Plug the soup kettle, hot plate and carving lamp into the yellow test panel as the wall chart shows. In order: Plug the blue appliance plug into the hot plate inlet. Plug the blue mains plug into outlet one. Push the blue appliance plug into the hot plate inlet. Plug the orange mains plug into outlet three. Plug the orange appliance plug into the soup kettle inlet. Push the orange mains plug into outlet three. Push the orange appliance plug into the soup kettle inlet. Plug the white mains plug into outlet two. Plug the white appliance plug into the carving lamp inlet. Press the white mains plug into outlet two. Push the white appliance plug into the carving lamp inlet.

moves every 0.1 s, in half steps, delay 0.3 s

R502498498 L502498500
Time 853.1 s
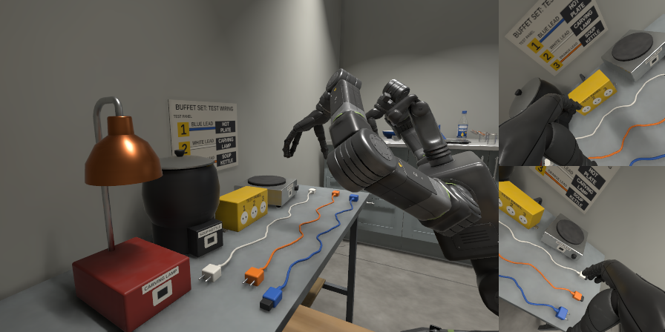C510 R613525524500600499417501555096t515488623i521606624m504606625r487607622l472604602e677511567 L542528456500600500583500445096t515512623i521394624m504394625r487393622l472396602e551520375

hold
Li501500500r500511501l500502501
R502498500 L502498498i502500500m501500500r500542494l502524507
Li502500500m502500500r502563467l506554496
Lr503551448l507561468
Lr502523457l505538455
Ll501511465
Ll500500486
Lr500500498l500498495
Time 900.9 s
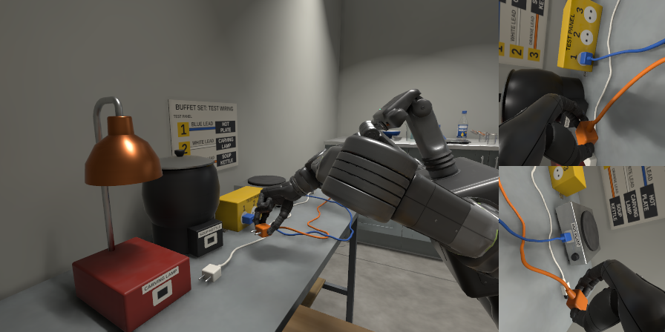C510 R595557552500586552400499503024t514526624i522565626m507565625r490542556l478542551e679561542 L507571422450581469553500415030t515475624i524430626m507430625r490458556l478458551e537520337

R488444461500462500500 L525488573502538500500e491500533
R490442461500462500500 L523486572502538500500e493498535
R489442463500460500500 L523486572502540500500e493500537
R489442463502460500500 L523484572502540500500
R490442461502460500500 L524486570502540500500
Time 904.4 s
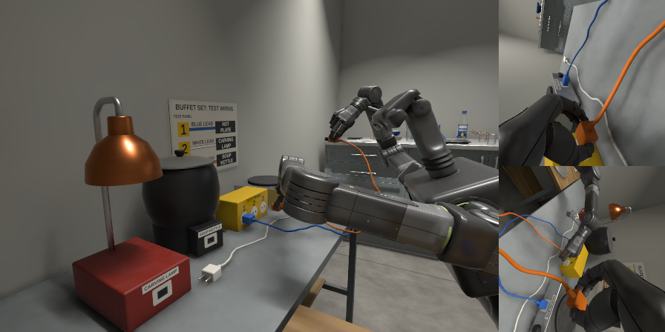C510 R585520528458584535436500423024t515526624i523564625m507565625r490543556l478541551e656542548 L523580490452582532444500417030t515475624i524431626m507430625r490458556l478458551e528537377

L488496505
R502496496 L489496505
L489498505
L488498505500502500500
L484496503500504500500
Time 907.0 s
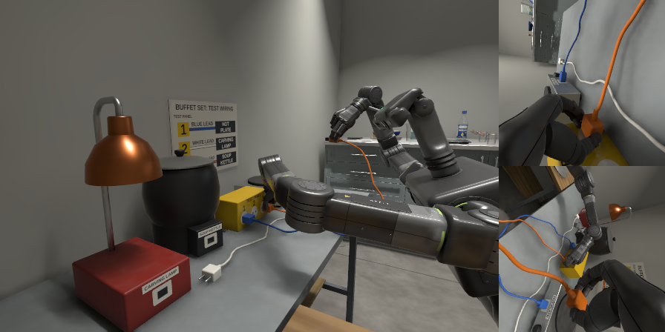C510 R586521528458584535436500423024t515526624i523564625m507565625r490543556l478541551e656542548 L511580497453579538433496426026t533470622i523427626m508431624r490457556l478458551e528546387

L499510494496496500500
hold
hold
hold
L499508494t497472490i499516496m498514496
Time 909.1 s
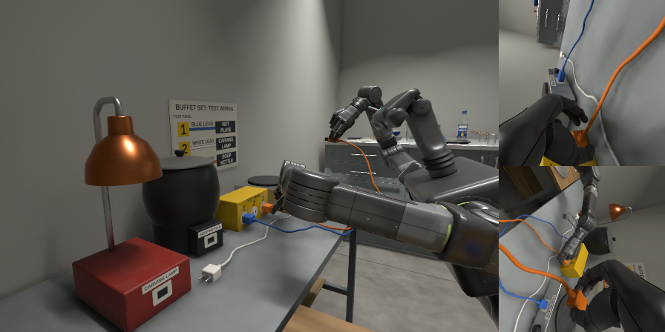C510 R585521528458584535436500423024t515526624i523564625m507565625r490543556l478541551e656542548 L522583491450581530447499415034t515477624i524429626m506426625r490460566l479461560e528537379

Lt500496500i500506500m500505500
Lt500496500i500506500m500505500
Lt500496500i500506500m500505500
Lt500496500i500506500m500505500
Lt500495500i500506500m500505500
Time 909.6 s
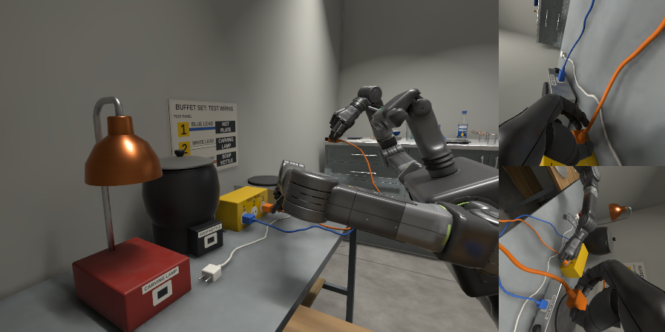C510 R585521528458584535436500423024t515526624i523564625m507565625r490543556l478541551e656542548 L521583491450581530447499415022t515472624i524438626m506433625r490460566l479461560e528537379

Lt500495500i500507500m500505500
Lt500495500i500507500m500501500
Lt500495500i500508498
Lt500495500
Lt500494500i499504499
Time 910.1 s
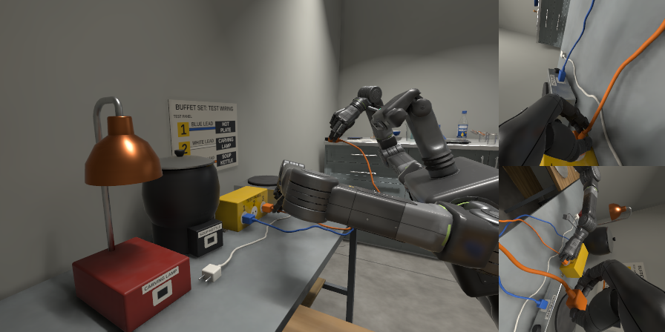C510 R585521528458584535436500423024t515526624i523564625m507565625r490543556l478541551e656542548 L521583491450581531447499415008t515465625i524446627m506440626r490460566l479461560e528537379

Ri497477490m498484493 Lt500493498i498506498m500503499
Lt502477491i495513495m499511496r500500498l500500498
Lt504466483i493519491m499517492r500500497
Lt505463481i492520490m499516492l501500497
Lt505463480i492520490m499516492r500500497
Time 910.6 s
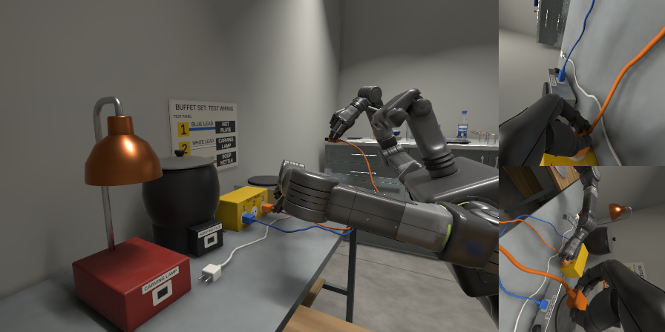C510 R585521528458584535436500423023t515526624i524564625m506565625r490543556l478542551e656542548 L521583491450581531447499415003t515463625i525449626m506441625r490460566l479461560e528537379

L494498499t504465481i492520490m499515492r500500497l501499497
L488498501t504466482i492519491
L480498502502498500500t504467483m500514493r500500497l500500498
L474498504i492518491l500500498
Rm500485494 L465498507t503468483r500499497l500500498e501502510
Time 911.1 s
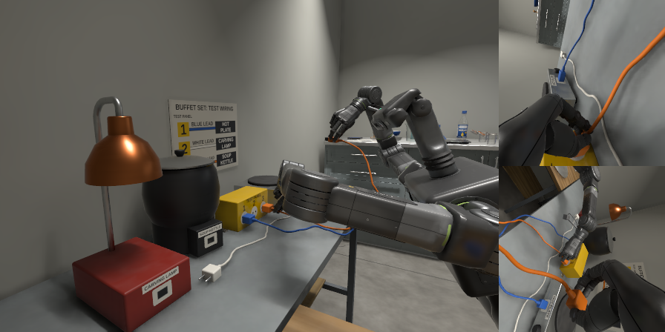C510 R585520528458584535436500423023t515526624i524564625m505564625r490543556l478541551e656542548 L521583491450581531447499415000t516460624i526451625m506443625r490460561l479460555e528537379

L465498507500496502500t503468484i493517492l500499498e501504510
L463496505r500499498e501502508
L462496502502496504500
L464494501r500499499l500499499
L464492503
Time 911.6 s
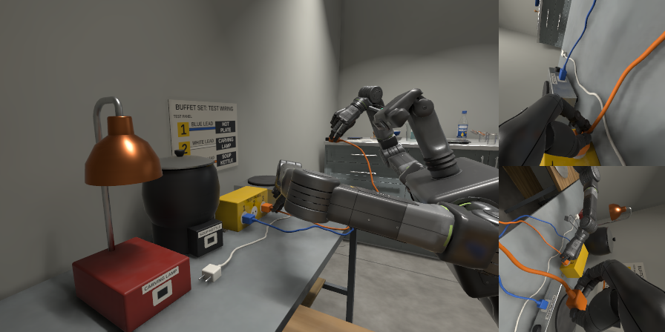C510 R586520528458584535436500423023t515526624i524564625m506565625r490543556l478541551e656542548 L520583492451581530447500415000t517460624i526450626m508442624r490459558l479460552e528538380

L466492503
L467494505t502470485m497515493r500499499
L474496504
L484498501502498502500
L492500499
L502500498
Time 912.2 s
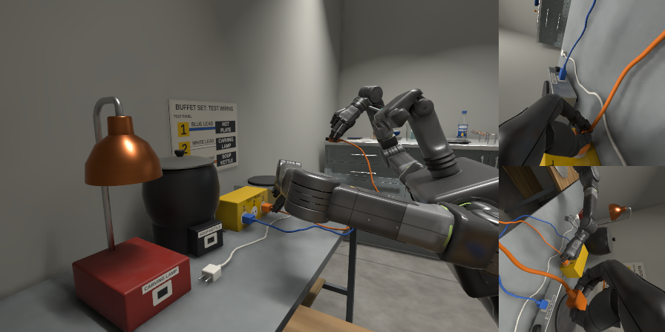C510 R586520527458584535436500423023t515526624i524564625m506565625r490543556l478541551e656542548 L520583492451581530447499415000t518459624i526449626m507441625r490458556l478459551e528538381

L504500498
L502500498500500500500
hold
hold
hold
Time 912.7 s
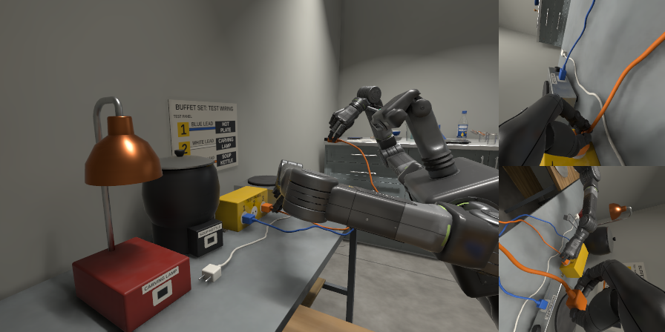C510 R585521528458584535436500423023t515526624i524564625m506565625r490543556l478541551e656542548 L520583492450581531448499415000t517460624i525449626m506442625r490458556l478459551e528538380

L500498498t502472486i493517492m499513494
L498496498t500487493i497505497m500503497r500501502l500501501
L500498498t498511499i499485500m501489500r500501503l501501503
L500498498t498524500i498474500m501480501r500501506l501502507
Lt499527501i499473500m500480502r500501505
L502494496t500517501m500489501
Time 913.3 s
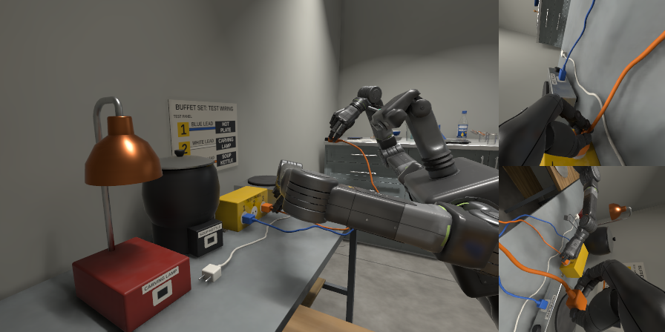C510 R585521528458584535436500423023t515526624i524564625m506565625r490543556l478541551e656542548 L520583492450581531447499415000t517460624i526450626m505442624r490458556l478459551e528538380

L509484493t500506500i499494499m500497500r500500502l500500502
L515468489r500500502l500500502
L523450486t500499500i500501500e507470493
L528440482r500500502e509462489
L526444482e509466491
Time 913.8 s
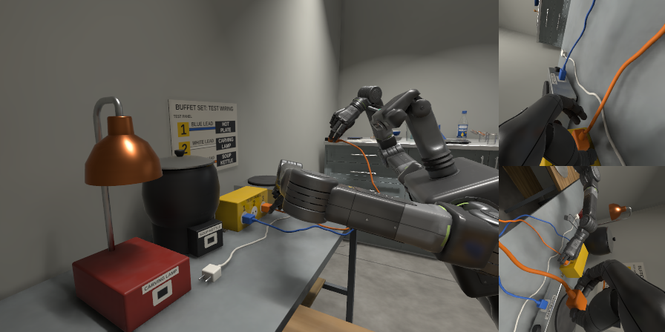C510 R585521528458584535436500423023t515526624i524564625m506565625r490543556l478541551e656542548 L520582491450581530447499415049t515485624i524421625m506421625r490459563l479461558e528537379

L517460486
L509478493
L504490496
hold
hold
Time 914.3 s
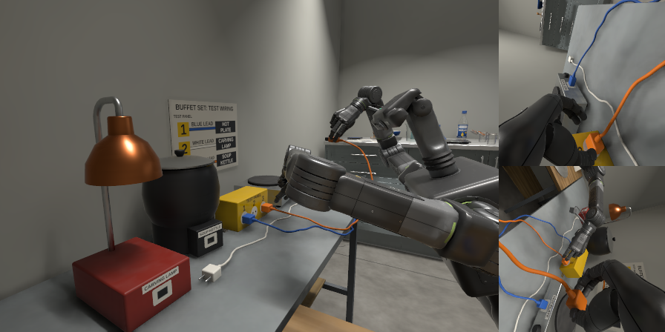C510 R585520528458584535436500423023t515526624i524564625m506565625r490543556l478541551e657542548 L526571488450581531447499415048t515485624i524422625m506421625r490459566l479461560e530530376

hold
Rt504536486i496477490
B501500500
B508497500
B520493500
B530490500
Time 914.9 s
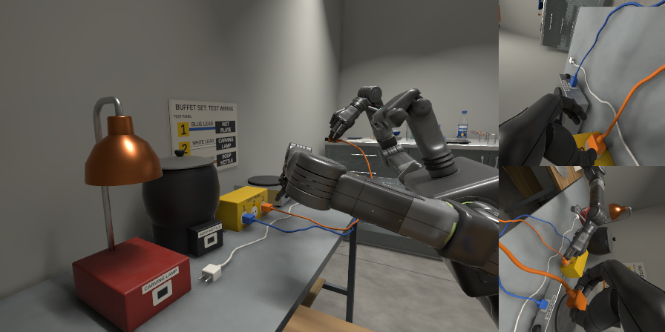C510 R585521528458584535436500423024t515526624i523564625m506565625r490543556l478541551e657542548 L526570488450581531447499415048t515485624i524422625m506421625r490459566l479461560e530529376

L496506504498500500500 B528491500
B517495500
hold
hold
hold
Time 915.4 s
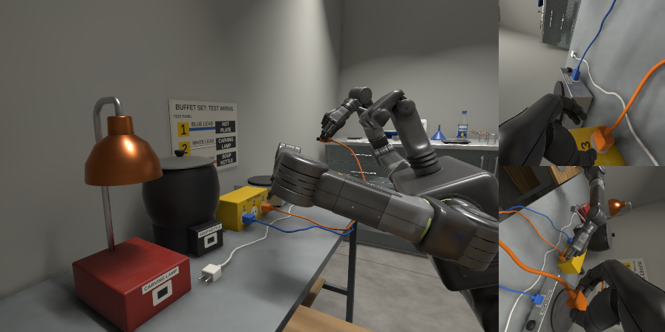C510 R576521535458584534436500423024t515525624i521564625m506564625r490543556l478541551e648542554 L517571495450581530447499415048t515485624i524422625m506421625r490459566l479461560e522530383

hold
hold
hold
hold
hold
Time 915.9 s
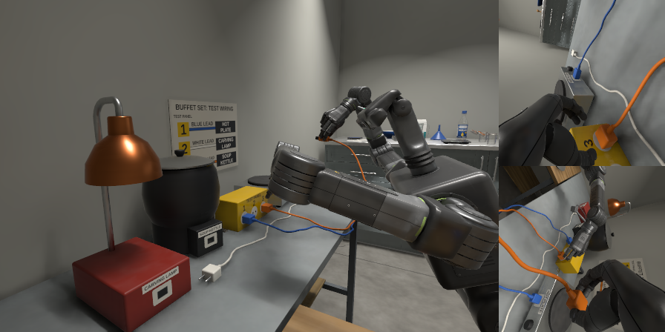C510 R577520534458584535436500423024t515525624i521564625m506564625r490543556l478541551e648542555 L517570495450581530447499415048t515485624i524422625m506421625r490459566l479461560e521529383

hold
hold
Rt503537485m500486494
R495500489 L499488494502498498500t500495500i500505500m500505500
R486504477 L495472486504492496500
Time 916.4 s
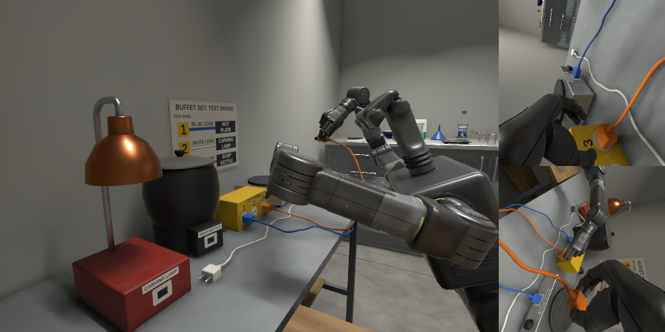C510 R576520535458584535436500423024t515525624i521564625m506564625r490543556l478541551e647542555 L517570495450581530447499415048t515485624i524422625m506421625r490459566l479461560e521529383

R468510455 L488448475507484493500i500505500m500505500
R454516437 L479426466509476489500t500496500i500505500m500505500
R439522420 L474408457511470485500i500504500m500505500e511462463
R434526414e452476500 L472400453511468485500t500496500i500505500m500505500e518456457
R430528409498498500500e444472497 L472398451512466483500t500496500i500505500m500505500e520456460
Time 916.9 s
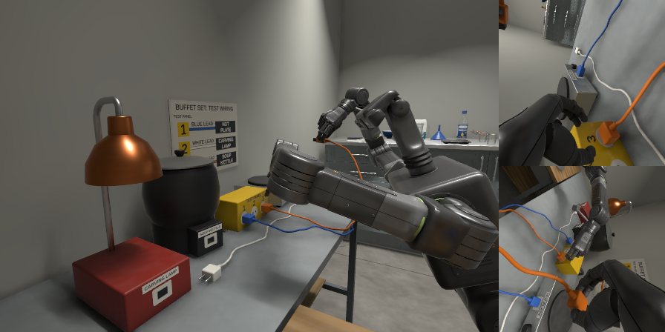C510 R573522531458584535436500423024t513525624i521564625m506564625r490543556l478541551e646542555 L516566493450582529451502413039t515480624i524427625m506426625r490459566l479461560e521527381

R430526407498498500500e438468494 L470394451514464483500t500496500i500504500m500505500e520460462
R430528409e429470489 L468398451514464483500t500496500i500505500m500505500e519464466
R428528409e421468485 L466402451514466483500t500496500i500505500m500505500e521466466
R428528409e417470480 L461412448514466483500t500496500i500505500m500505500
R430528407498498500500e414470474 L457420448514466483500t500496500i500505500m500505500
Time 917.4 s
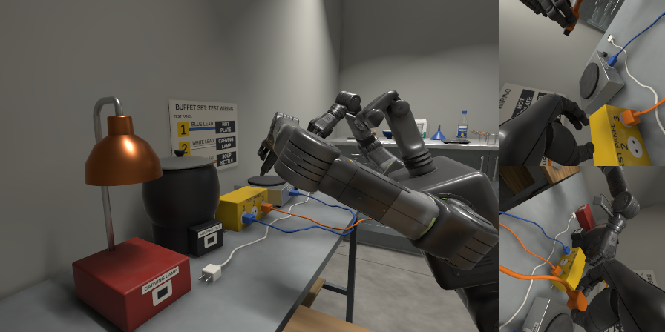C510 R557529511459584534437500423024t513525624i521564625m506564625r490543556l478541551e633535554 L509542482454585525478516404026t515475624i524434625m506434625r490459566l479461560e525517370

R430526407 L449432445514464483500t500496500i500505500m500505500
R430528409 L443444445512464483500t500496500i500505500m500505500
R430528409500500500500 L437456444511464485500t500495500i500505500m500505500
R432528409e412478450 L433466444511466485500t499495500i500505500m500505500
R432528407e413478442 L427476441514466483500t499495500i500505500m500505500
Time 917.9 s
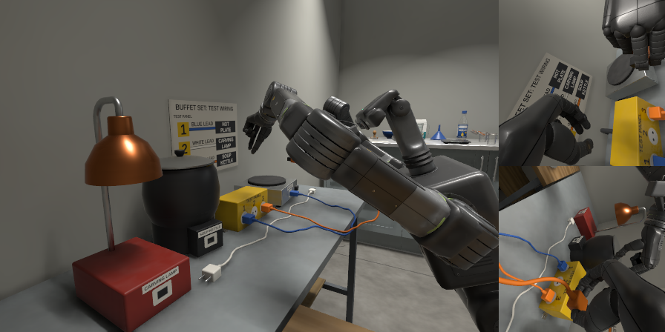C510 R540536489459585533437500422024t513525624i521564625m506564625r490543556l478541551e613528549 L499522470460589522510528405012t515469624i524442625m506442625r490459566l479461560e530510363

R432526407500498500500e415484438 L421484441514464483500t500495500
R432526407498498500500t506537486e418492436 L419492440514464483500t500495500
R432528407e420496430 L415498440511464485500t500495500
R432528409e424500427 L415502442511466485500t501493498i499504499m500503498l500500499
R432528407e427504421 L421502446511468485500t502485494i498508497m499507496r500500498l500500497
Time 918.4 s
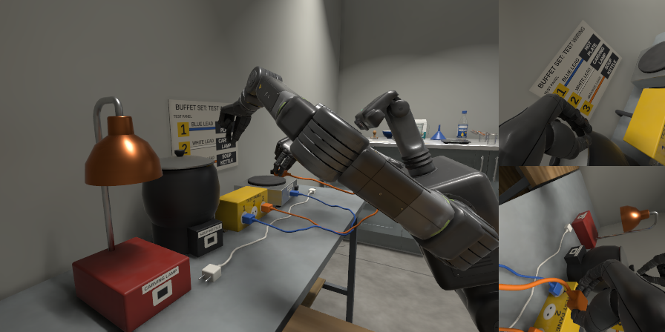C510 R522544466460585533437501422023t513525624i521564625m506564625r490543556l478541551e592522536 L482515456467592521541534416000t515462624i524449626m506449626r490459566l479461560e530510357

R432528409e431506415 L434502456509474487500r500500497l501500497
R434528410498498500500e438510414 L453500468507480491500t501492497i499504498m499504498l501499497
R434528410e442514410 L474500481504488496500t500498499i499501499m500501499r500500497l501499497
R434526410e445518405 Lr499500497
R436526412e453520403 Ll500500498
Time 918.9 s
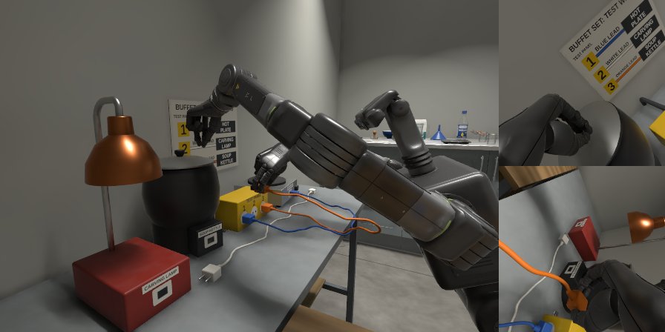C510 R505551444461586532437501422024t513525624i521564625m506564625r490543556l478541551e573521516 L462515442474594522567534434000t515457624i524451625m506451625r490459564l479461557e529512356

R441526420e460522406 Lr500499498
R450520435 Lr500499499
R464512453 Lr500499500l500500501
R480506474 Ll500500501
R491500491
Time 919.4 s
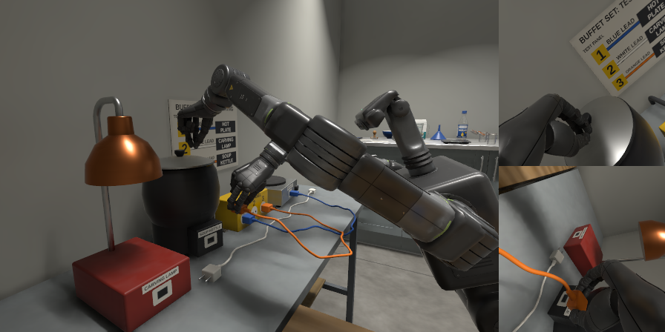C510 R489559422461586532438501422024t513525624i521564625m506564625r490543556l478541551e561525493 L458516440474594523571534438000t515458624i524450625m506450625r490459560l479460554e529513356

R500498500t507537485
hold
hold
hold
hold
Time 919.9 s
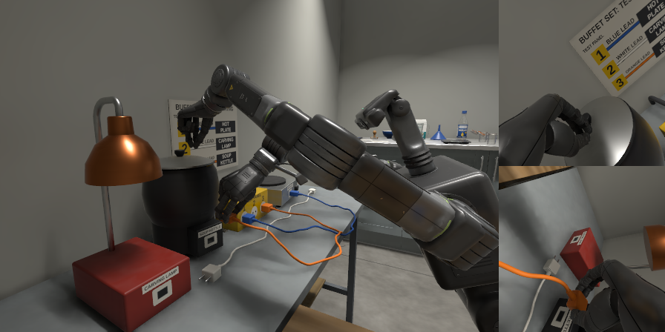C510 R484561415461586532438500422024t513525624i521564625m506564625r490543556l478541551e559527485 L459516440474594523571534438000t515458624i524450625m506450625r490458560l478460555e529512356

hold
R504496502 L504496502
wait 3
R500510502498500500500 L504504502
R498528504 L504512502
R495550508498500498500 L504520500
R493562509498500498500 L502520500
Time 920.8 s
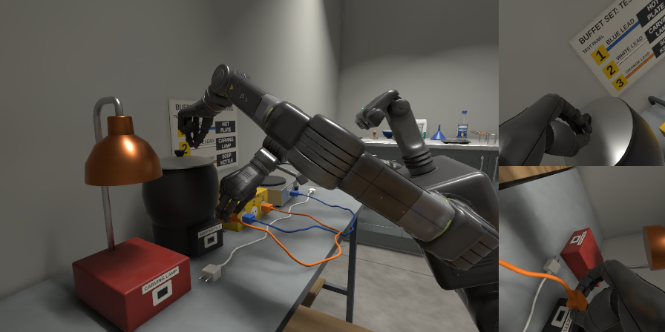C510 R484561415460586531438500421024t514525624i521564625m506564625r490543556l478541551e559527485 L459516440474594523571535438000t515458624i524450625m506450625r490458560l478460555e529512356

R493568509e489536509 L502518500
R493566507498500500500e491536509 L504516502
R491552511498500500500t505537485i499478491m499486494e493530507 L504510500
R489534513
R486518517
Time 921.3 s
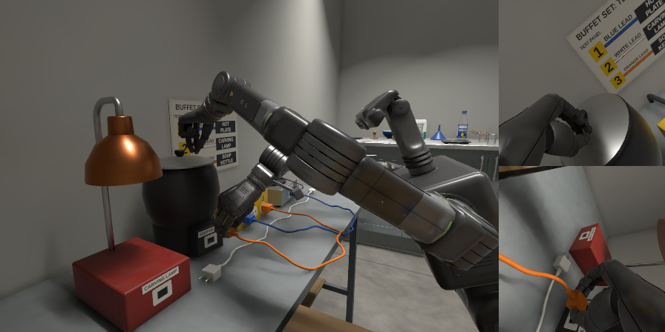C510 R482573416462587530438500421024t514525624i521564625m506564625r490543556l478541551e557533487 L459520440474594523571535438000t515458624i524450625m506450625r490458560l478460555e528514354

R486508517
R487500515
R491496511
R491496509
R491496511
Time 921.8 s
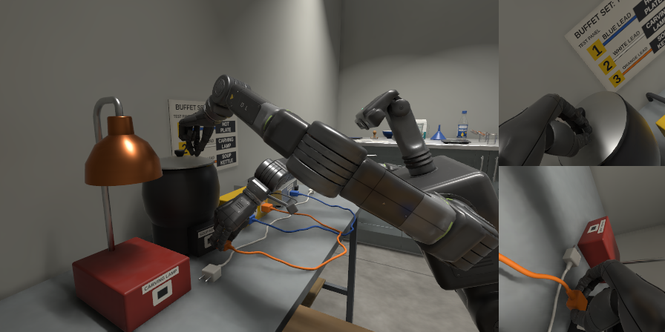C510 R479582419462588530438500422024t514525624i522564625m505564625r490543556l478541551e556538489 L459522440474594523571535438000t515458624i524450625m506450625r490458560l478460555e528515353

R491496513500498500500
R493498515500496500500
R497498512500496500500
R497498510
hold
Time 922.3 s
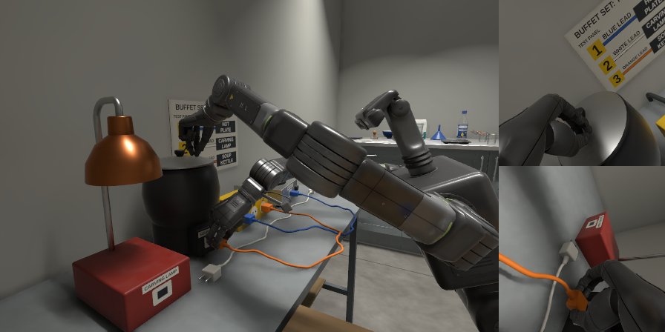C510 R476582422462588529438500421024t514525624i522564625m505564625r490543556l478541551e556539489 L459522440474594523571534438000t515458624i524450625m506450625r490458560l478460555e528515353

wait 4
Rt503537485i498479491 L502498502
hold
hold
hold
R491498511504500502500 L502512502
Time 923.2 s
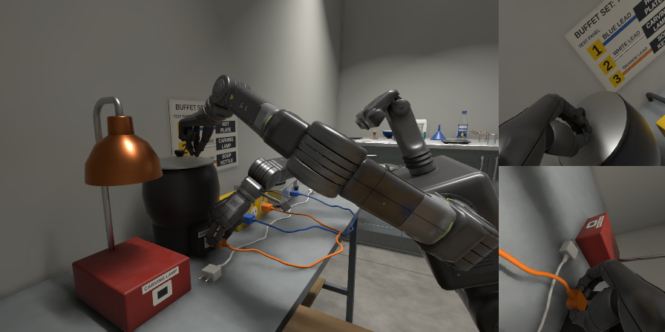C510 R476582422462588528440500420024t515525624i523564625m506564625r490543556l478541551e556540490 L459522440474594523571534438000t515458624i524450625m506450625r490458560l478460555e528515353

R485498515508500501500 L502524502
R480500520508498501500 L502528502
R482500520506494501500 L504520502
R486500523t500537485m500488495 L502518502t502485494i498508497m499508496r500500501
R486500523502498500500 L500518504t504473486i495515493m499515492r500500499
Lt505467481i494519491m498518490r500499498l500499498
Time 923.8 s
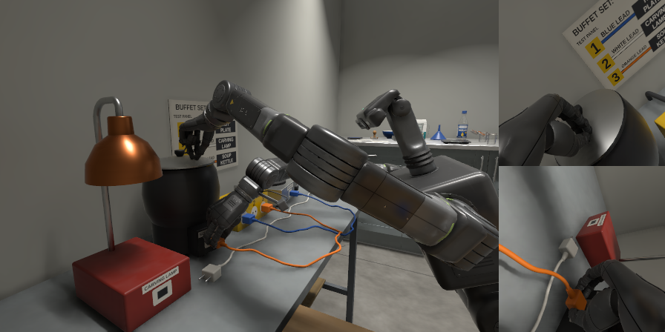C510 R474581423461587531441502419024t517525625i523564625m506563625r490543556l478541551e556540489 L459524440473594523570535439000t515457623i524449625m506449625r490458560l478460555e528516352

Rt502538483i498480493m499485492 Li493516492
Lt504475484i493513493m499512492r500499497l501499498
R491500515t500520494i499490497m500492496 L494510501m499506496l500499498
R493500511t498499500i499499499m500499500 L494502501t505477485i495514492r500499498
R497498508500500500500t498498500i498499499m500500501 L494492501
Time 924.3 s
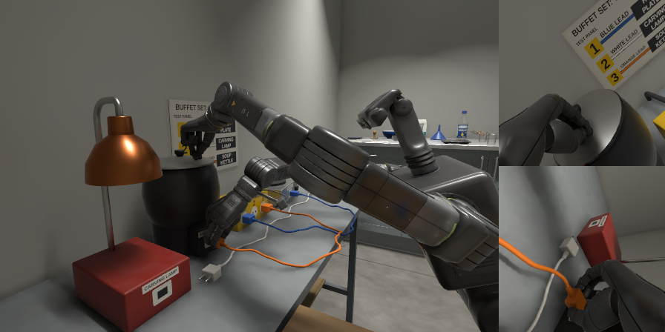C510 R474581424461587530444503417023t519526624i524565625m506564625r490543556l478541551e555541489 L460525440473593524570536438000t515447620i524453624m505460619r490458559l478459553e527517352

R502498504t498497500i499500499m500501500 L498484502
R517496490498502500500t499498500i499501500m500502500 L502482500498500500500t504480487i496513494m499504498r499499498l500500499e505488509
R532496475498510502500t499498500i500502500m500502499e503484494 L508482499t502487492i498509496m499500501l500499498
R545500464498514504500t498494500i500509501m500509500r500500503l500499503e503482490 Lt500495496i500506498m499497503r500499498
R548504462497518506500t497495500r500499504e499490486 Lt499503500i500501500m499494505r500499498l500499498
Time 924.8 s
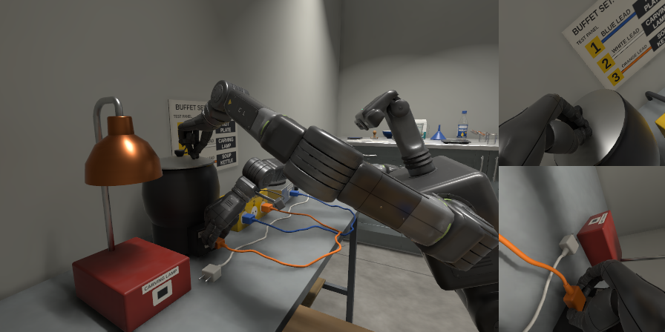C510 R473582424462587530443503418029t519522624i523567625m506566625r490543556l478541551e555541489 L458524441475594523571534438000t515447620i523453624m505461619r490456556l478458551e527516353

R537506473498514504500t497506500i501496500m500496500r500497509l501498508e497504488 Lt499512504i500496502m500492506l500500499
R519504488t498506500i501495500m500495500 Lt498511504m500492505r500501502l501501502
R504500498t499506500i500494500r500499505 Li500499500r500502504l501502504
R500498502t500505500i500495500m500495500 Lt497510503r500502505l501502504
Ri500495500 Lt496510502i501500500l501501503
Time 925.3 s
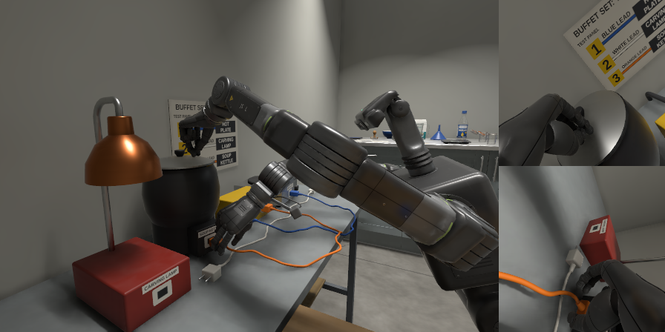C510 R481583417462587533435500424033t516522624i524571625m506570625r490540563l478539557e556538488 L459522440474594522571534438000t516447618i526451625m505459621r490456554l477457549e528515353

R500496502t500504500i500494500m500495500 Li501499500r500501502l501501502
R500498504t500504500i500495500m500495500
Rt499504500i500494500m500495500 Lt495509502r500500501
Rt500504500i500494500m500495500 L504498502t495509502i501497501m499491505
R502498502t500504500i500494500m500495500 Lt494509502i502497501
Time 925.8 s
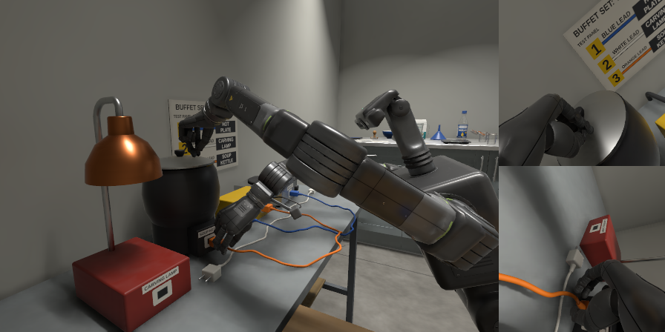C510 R481583417463587533435500424018t515529624i524562626m506562625r490540566l479539559e556538487 L459522440474594522571534438000t516449618i526452625m505460620r490459560l479460554e528515353

Rt500505500i500494500m500495500 Lt494509502m499491506
Rt500505500i500494500m500495500 Lt494510502i502497501
Rt499500500i499493499m500495500 Li502497501
Rt500502499i499493498m500499499
Rt501516495i497490496m499493496r500500499l500500499
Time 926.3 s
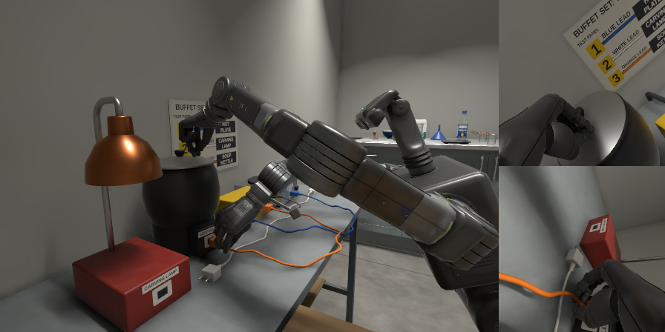C510 R481583418463587532435500424007t515533625i524555626m506555625r490540566l479539559e556538487 L459522440474594522571534438000t516450617i527451625m505461620r490458560l479460554e528515353

Rt503531488i495485494m499488493r500500497l500500497
R497496508500502500500t505540481i494481491m498484491l501500497 L502508500
R493496513t505537482r500500497 L502518500m498490505
R488498517t504536483m497485492r500500497l501501498 L502526500i499500500m498490506
R484498523502502502500t503535483l501500498 L504522502t494507502
R479498528t503535484i495483492r500500497l500500498 L504522502i498501500
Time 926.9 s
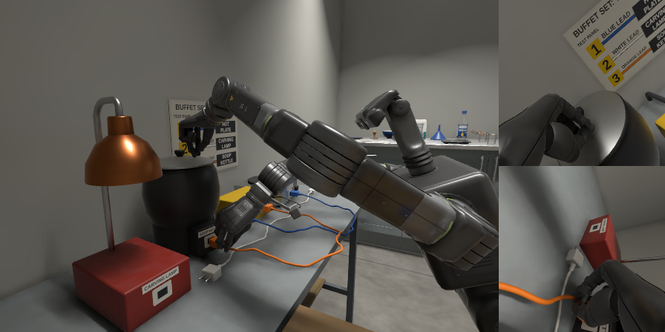C510 R481583418463587532434500425001t515535625i522551626m508552624r490540563l479539557e556538487 L459523440474594523571534438000t516452617i529448626m505461620r490458560l479460554e528515353

R477500532502504502500t503534484l500500498 L502524500i498503499m499495503
R474502538r500501497l500500498 L500524500i497504499
R472502542502506502500 L498526500i497504499
R474500540r500501498l500501498
R478500538 Li498503499m500496502
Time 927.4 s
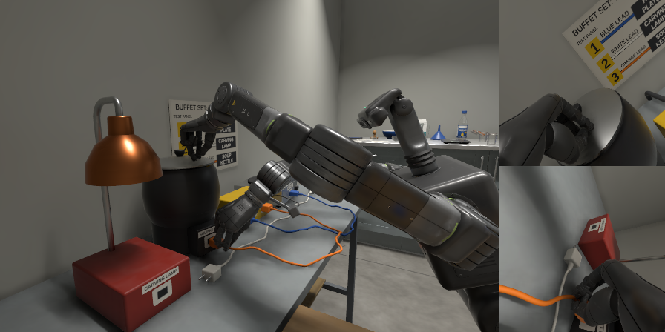C510 R480582418463587532435500424001t518536625i524551626m506553625r490540559l479540554e556539488 L460525439473593524570536439000t515454617i528446627m504456623r490458560l479460554e528516351

R478498538
R478498538t501533485r500501499l500501499 Li497504499
R477498536
R477498534
R483500527504504502500r499502499 L491522505i498505498
R495502516 L489516507t494504502i498505498
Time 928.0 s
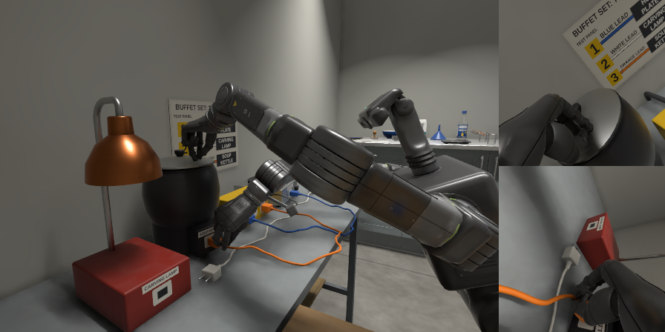C510 R479582419463587531435499424001t518537625i524552626m506554626r490541557l478541551e556540488 L461525439473593525570536439000t515454617i527447627m504455624r490458560l479460554e528517350

R501504506502502500500 L489500507
R508506499502500500500 L492484503
R510506497 L496480500
hold
hold
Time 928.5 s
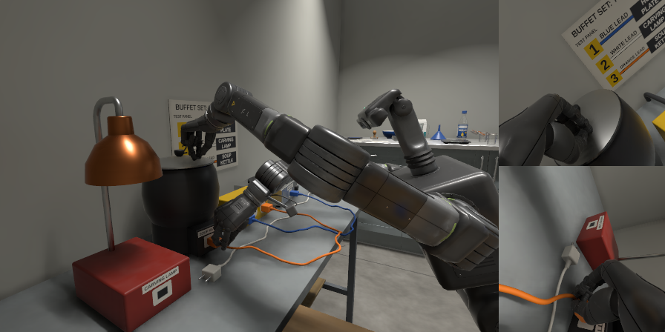C510 R479582419462587532434499425001t518537625i524552626m506554626r490543556l478542551e556540488 L460525441474594524570535438000t515454618i525450625m504455624r490458560l479460554e527517352

R506502501500500498500 Lt494513502i499500500m500495502r500501506l500501505
R506502501 Lt494512502
Lt494512503
Lt498506502
Lt501502502m501500500
